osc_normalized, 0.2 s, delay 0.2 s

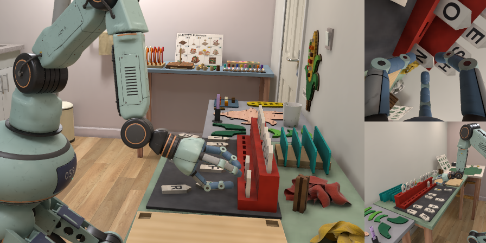R 539 -212 816, 93 1 -36, 36 5 93, 39, tips 0 -28 146, 24 14 146, -24 13 146. Base. Camera 527 -1133 1204, -12 95 -27, 99 13 2

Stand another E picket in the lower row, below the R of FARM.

[-0.129, 0.281, 0.021, -0.225, 0.208, 0.382, 0.45, 0.000, 0.000, 0.000, 0.000, 0.000, 0.000, 0.000, 0.000, 0.000, 0.000, 0.000, 0.000]
